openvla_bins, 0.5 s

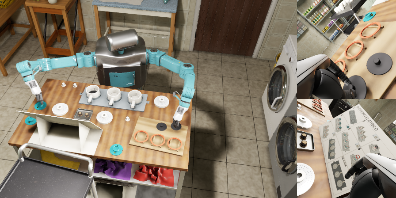R -680 3 1745, -2 70 72, 52 62 -59, 34, tips 15 13 124, 15 80 125, 7 44 74. L 176 160 1749, -2 70 71, 42 -64 64, 3, tips 15 -34 124, 16 -60 125, 7 -44 69. Base. Camera 1418, 2 -70 -72

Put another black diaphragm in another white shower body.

128 128 128 128 128 128 89 128 128 128 128 128 128 128 128 128 69 74 151 128 146 147 1 128 128 128 128 128 128 128 128 126 128 128 128
